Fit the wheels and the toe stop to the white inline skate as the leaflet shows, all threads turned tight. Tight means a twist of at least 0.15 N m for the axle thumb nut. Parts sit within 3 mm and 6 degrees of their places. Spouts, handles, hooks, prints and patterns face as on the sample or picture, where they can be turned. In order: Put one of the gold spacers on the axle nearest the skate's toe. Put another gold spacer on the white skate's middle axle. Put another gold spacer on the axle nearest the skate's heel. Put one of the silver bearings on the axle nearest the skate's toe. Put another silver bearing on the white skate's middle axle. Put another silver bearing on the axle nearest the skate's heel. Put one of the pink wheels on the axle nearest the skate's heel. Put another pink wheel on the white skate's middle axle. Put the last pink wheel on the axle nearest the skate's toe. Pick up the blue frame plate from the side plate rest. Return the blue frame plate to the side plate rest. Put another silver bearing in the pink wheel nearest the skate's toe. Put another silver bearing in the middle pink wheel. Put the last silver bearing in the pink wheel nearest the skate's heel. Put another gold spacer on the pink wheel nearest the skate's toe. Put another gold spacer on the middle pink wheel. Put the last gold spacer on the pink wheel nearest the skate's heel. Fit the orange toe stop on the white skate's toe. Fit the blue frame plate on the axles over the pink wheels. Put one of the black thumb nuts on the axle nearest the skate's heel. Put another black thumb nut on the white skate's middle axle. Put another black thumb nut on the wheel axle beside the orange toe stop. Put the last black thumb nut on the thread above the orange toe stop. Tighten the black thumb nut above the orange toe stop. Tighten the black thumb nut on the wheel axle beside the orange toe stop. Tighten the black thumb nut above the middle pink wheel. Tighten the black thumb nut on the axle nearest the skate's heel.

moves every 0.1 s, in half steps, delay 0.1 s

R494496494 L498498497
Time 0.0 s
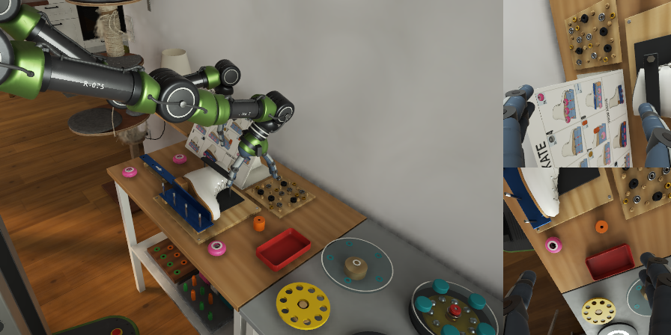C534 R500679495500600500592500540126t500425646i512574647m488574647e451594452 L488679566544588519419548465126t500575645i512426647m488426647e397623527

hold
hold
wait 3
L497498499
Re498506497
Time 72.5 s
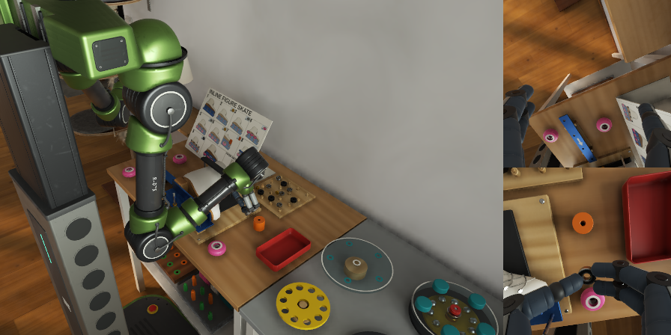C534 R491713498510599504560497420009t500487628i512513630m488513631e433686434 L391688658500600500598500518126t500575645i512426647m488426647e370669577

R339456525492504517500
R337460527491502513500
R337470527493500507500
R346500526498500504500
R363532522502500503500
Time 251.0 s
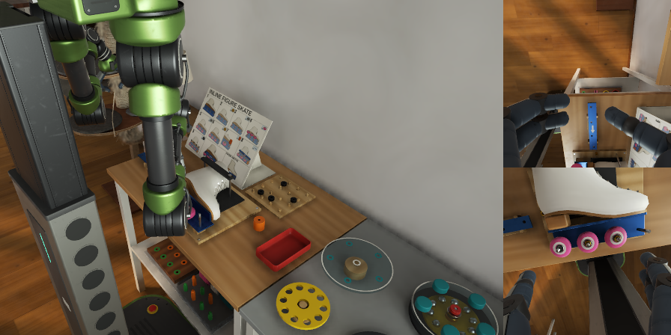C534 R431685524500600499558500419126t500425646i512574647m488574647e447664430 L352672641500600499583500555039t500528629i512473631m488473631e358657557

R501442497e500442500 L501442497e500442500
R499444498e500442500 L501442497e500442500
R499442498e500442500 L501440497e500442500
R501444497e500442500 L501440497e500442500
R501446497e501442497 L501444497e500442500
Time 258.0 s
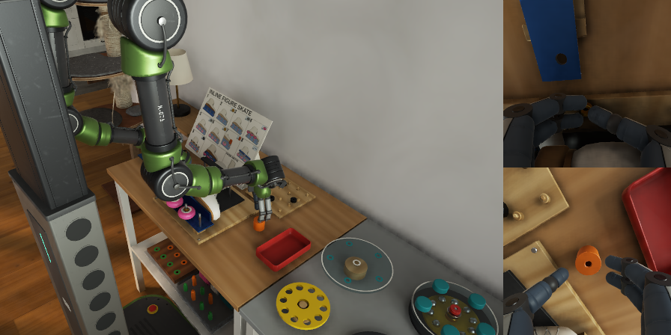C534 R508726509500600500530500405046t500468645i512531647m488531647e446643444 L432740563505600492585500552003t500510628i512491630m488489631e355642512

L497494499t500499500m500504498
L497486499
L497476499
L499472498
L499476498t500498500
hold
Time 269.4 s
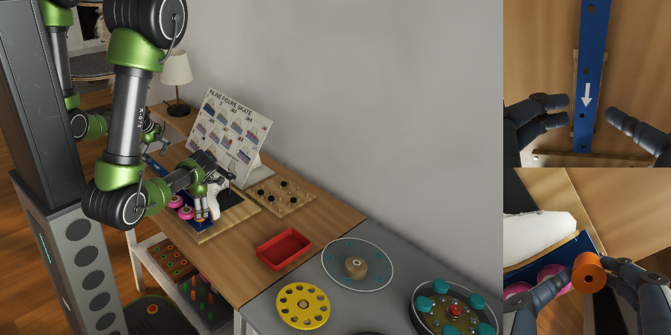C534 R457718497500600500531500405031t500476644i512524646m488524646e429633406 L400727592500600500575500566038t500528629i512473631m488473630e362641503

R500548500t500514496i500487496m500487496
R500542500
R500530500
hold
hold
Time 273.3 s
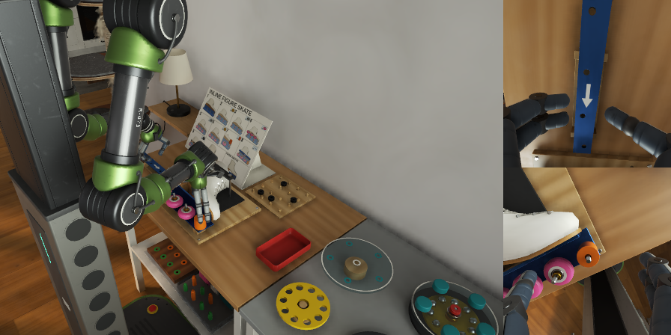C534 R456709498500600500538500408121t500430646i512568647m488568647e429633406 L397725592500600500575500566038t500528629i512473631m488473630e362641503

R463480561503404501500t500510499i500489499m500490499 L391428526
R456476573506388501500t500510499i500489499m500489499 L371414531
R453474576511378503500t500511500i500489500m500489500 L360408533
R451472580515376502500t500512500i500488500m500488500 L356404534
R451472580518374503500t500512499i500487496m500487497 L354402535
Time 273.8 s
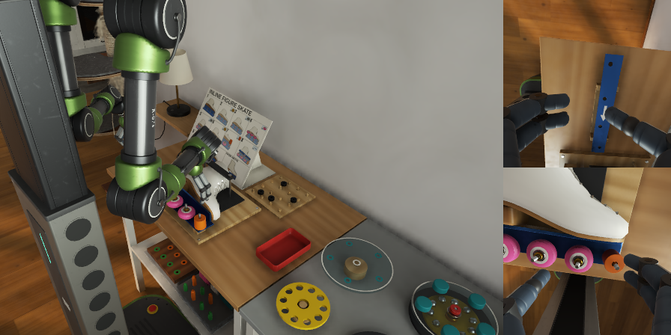C534 R449705510500600503586502450089t500446646i512552646m488553646e436638416 L376711598501600500575499566039t500528629i512473631m488473630e368641501

R451472580521374499500t500512494i500488492m500488493 L353402533
R450472579524374497500t500512488i500486485m500487486 L353404533
R450472579530376491500t500513486i500488488m500488487 L352404531
R451472576535376488500t500511489i500491492m500490491 L352404531
R451472576540378482500t500504495i500497498m500497497 L352408531
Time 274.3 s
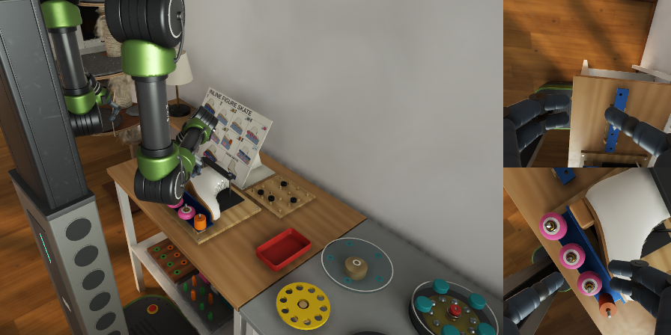C534 R440700527495598517594499534048t500466633i512530632m488531632e445643436 L348692605501600501575499566039t500528629i512473631m488473630e371642513

R450472574543380475500t500503498i500498499m500497499 L357420531
R450472574547382470500t500502499m500499500 L383450524
R450472574546382469500t500506498i500497499m500497499 L414480516
R451472576543384466500t500502499i500498499m500498499 L450498508
R452474575537384465500t500500501i500500501m500499500
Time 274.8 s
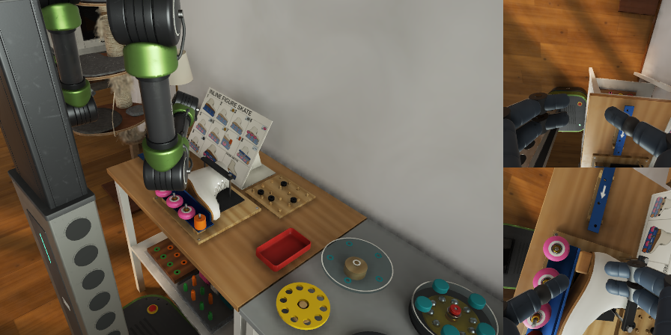C534 R429694545487590542529463588037t500473628i512526630m488527630e446643451 L323681610501600500575500566039t500528629i512473631m488473630e360642531

R452474575531386459500i500501501m500501501
R452472577525386454500t500499501
R450472579516388447500
R448470580509388443500
R448470580498386440500
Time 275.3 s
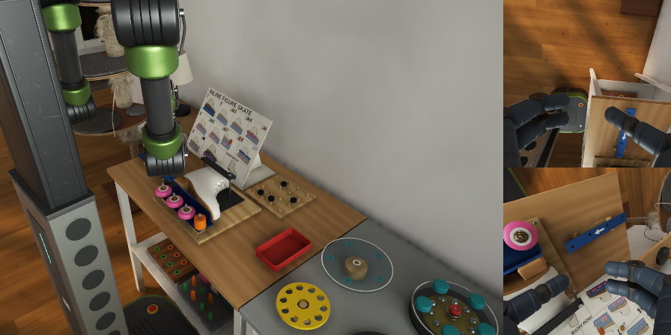C534 R420689559481588544455452576039t500472630i512527631m488528631e442641462 L322681611500600500575500566039t500528629i512473631m488473630e360642532

R448470580488384439500
R449468581481382443500
R451468580479380447500
R451470580479378454500
R452472577478378462500
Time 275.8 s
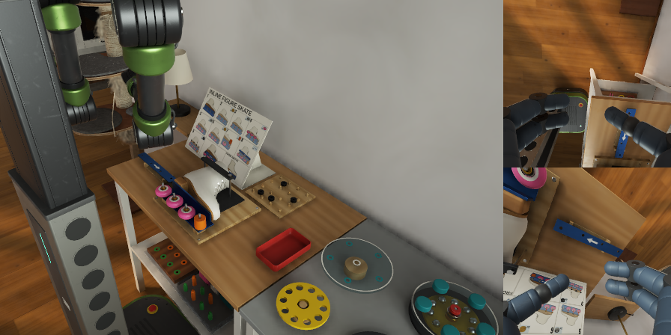C534 R409684577490597520401488508039t500472630i512527631m488528631e429631487 L322682611500600500575500566039t500528629i512473631m488473630e360642532

R452478577481378470500
R456488573482384476500
R463506558485406483500
R473522540486432490500
R485524521491460494500
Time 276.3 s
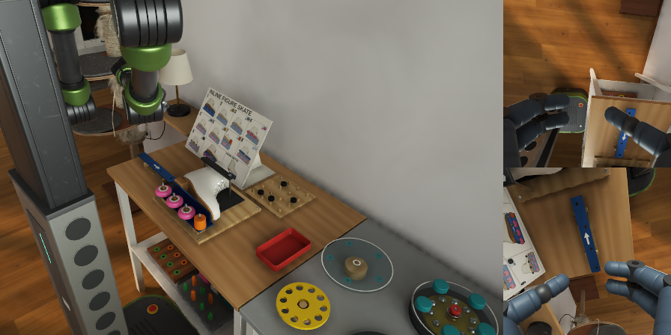C534 R401682590498600503418501443039t500472630i512527631m488528631e423622498 L322681611500600500575500566039t500528629i512473631m488473630e360642531

hold
hold
hold
hold
hold
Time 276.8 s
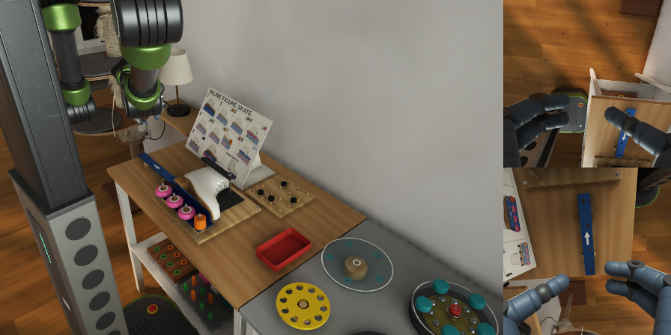C534 R400685592500600500426500433039t500472630i512527631m488528631e421619501 L322681611500600500575500566039t500528629i512473631m488473630e360642531

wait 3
R501498494
L501498494
hold
R501498497
hold
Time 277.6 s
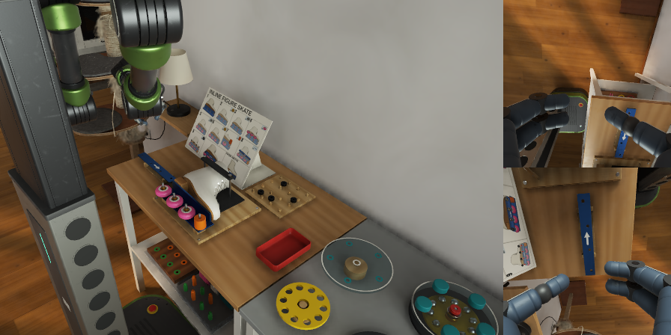C534 R400685592500600500425500433039t500472630i512527631m488528631e421620501 L322681610500600500575500566039t500528629i512473631m488473630e360642531

hold
R501500497 L499500498
R501510497e498508504 L499510498e499512503
R500522496e498522504 L501522497e499526503
R500538496e498538504 L501538497e498542501
R500552496e498546504 L501552497e500550500
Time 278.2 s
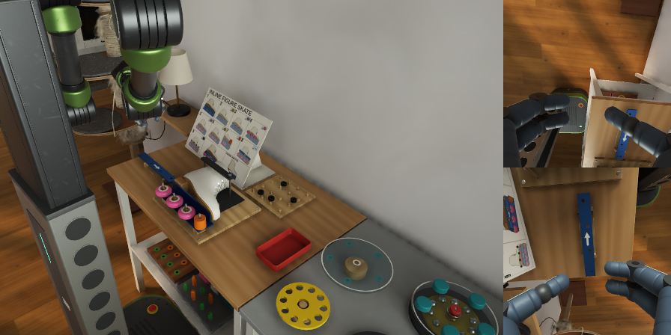C534 R400687592500600500425500433039t500472630i512527631m488528631e421621501 L322684610500600500575500566039t500528629i512473631m488473630e360643531

R501564497e499548506 L501562497e500554500
R501562497e499550506 L501562497e500554500
R501558497e499550506 L500558496e500554500
R501552497e498550504 L500552496e498554501
R500552496e498550504 L500552496e498554501
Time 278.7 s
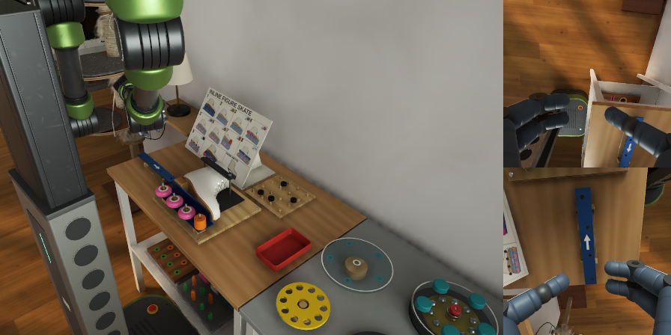C534 R400700592500600500425500433039t500472630i512527631m488528631e421633501 L322697610500600500575500566039t500528629i512473631m488473630e360656531

R500550496e498550504 L499548498e499554503
R501550497e498550504 L499550498e499554503
R501552497e498550504 L499552498e499554503
R501550497e498550504 L501552497e498554501
R501550497e498550504 L501550497e498554501
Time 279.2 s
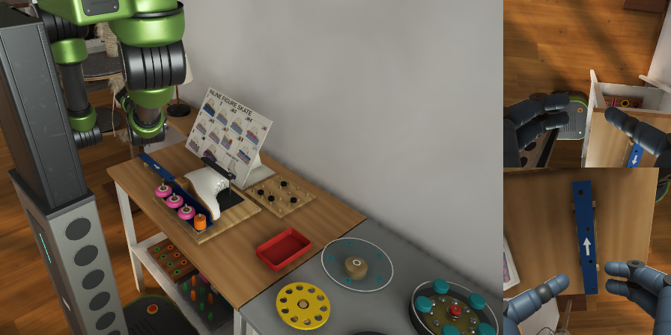C534 R400710592500600500425500433039t500472630i512527631m488528631e421641501 L322707610500600500575500566039t500528629i512473631m488473630e360664531

R501548497e499550503 L501548497e498554501
R500550496e498550504 L501550497e498554501
R500552496e498550504 L501552497e498554501
R500552496e498550504 L501552497e498554501
R501548497e498550504 L501548497e498554501
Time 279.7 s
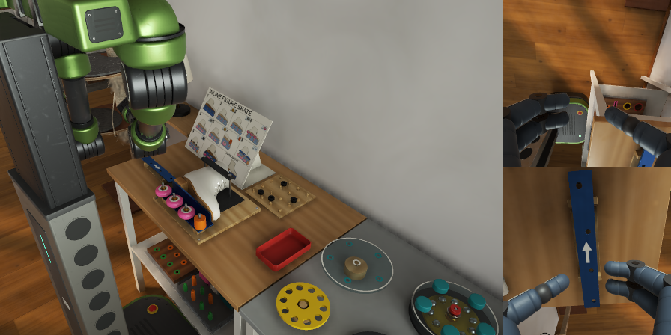C534 R400721592500600500425500433039t500472630i512527631m488528631e421654501 L322718610500600500575500566039t500528629i512473631m488473630e360677531

R501540497e499552503 L499538498e498554504
R501526497e499540503 L499526498e498542504
L499512498
hold
hold
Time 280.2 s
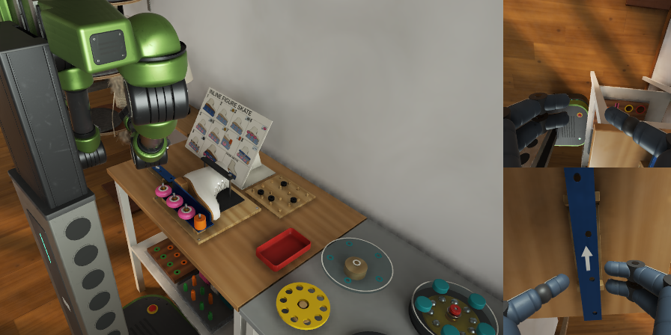C534 R400727592500600500425500433039t500472630i512527631m488528631e421662501 L322723611500600500575500566039t500528629i512473631m488473630e360684531

hold
R501516497498502501500
R501530497
R501546497
R501552497
R501548497
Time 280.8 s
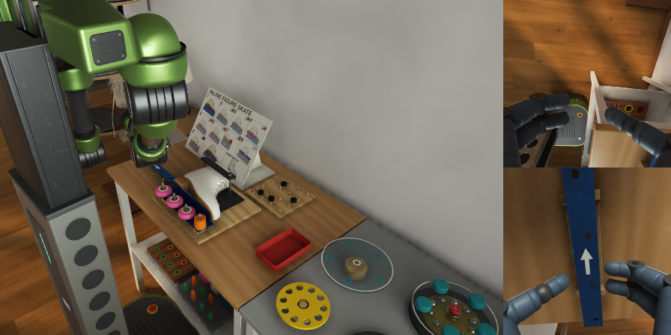C534 R400731592500600500425499434039t500472630i512527631m488528631e421661502 L322724611500600500575500566039t500528629i512473631m488473630e360684531

R499538498
R499524498
hold
hold
hold
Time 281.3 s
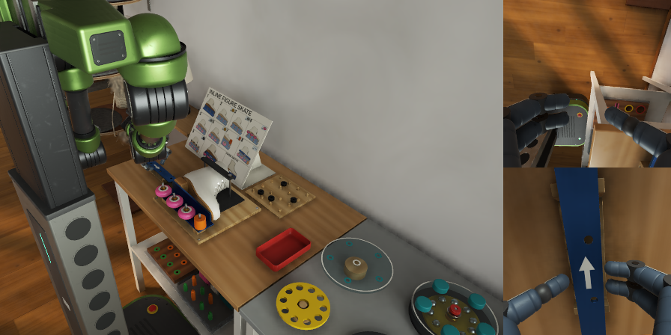C534 R400738592500600500425499434039t500472630i512527631m488528631e420659504 L322724611500600500575500566039t500528629i512473631m488473630e360684531

hold
Rt500505500i500495500m500495500
hold
Rt500505500i500495500m500495500
Rt500505500i500495500m500495500
Rt500505500i500500499m500494500
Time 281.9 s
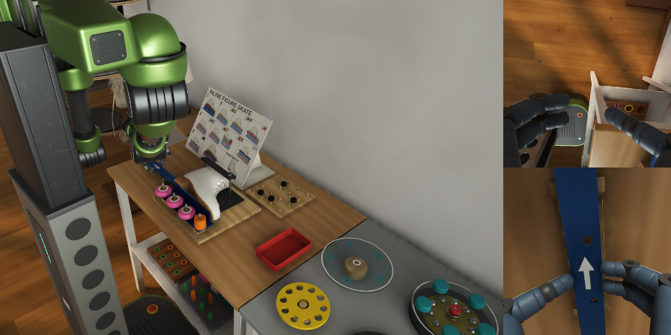C534 R400738592499600500425499434028t500477630i512522631m488523631e420659504 L322724610500600500575500566039t500528629i512473631m488473630e360684531

Rt500502499i500498499m500498499
Rt500502498i500498499m500498498 L501498497
Rt500503498i500496499m500496498
Rt500504499
Rt500504499i500495499m500495499
Rt500505498m500495498
Ri500494498m500494498
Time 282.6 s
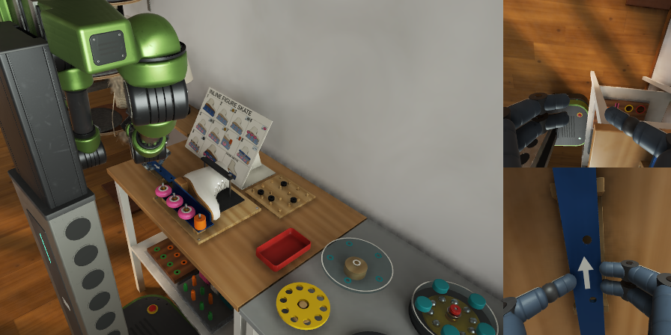C534 R400738592500600500425500434025t500479629i512522631m488522631e420659504 L322724610500600500575500566039t500528629i512473631m488473630e360684531

Rt500506498
hold
Rt500507497i500493497m500493497
hold
R501498497t500508496i500492497m500492497
R501488497
R501474497t500509495i500491496m500491496
R501448497
R501424494t500511494i500491496
R507392484
R517368471
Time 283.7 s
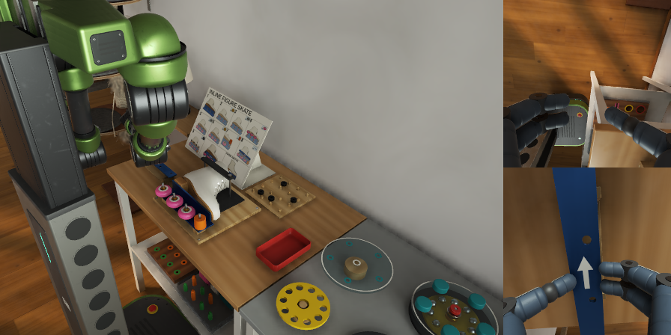C534 R400730592499600500425499434025t500479629i512521631m488521631e421661502 L322724610500600500575500566039t500528629i512473631m488473630e360684531

R536372437t500512493i500489495m500490495
R558394405
R575426375t500513493m500489495
R586450359
R591466348
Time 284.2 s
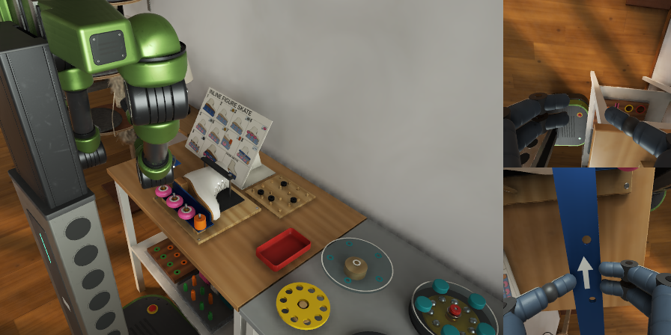C534 R409709577499600500425500434025t500479629i512521631m488521631e427671489 L322724610500600500575500566039t500528629i512473631m488473630e360684531

R592474346
R594476344499502498500
R595476346
R595476346
R591482348
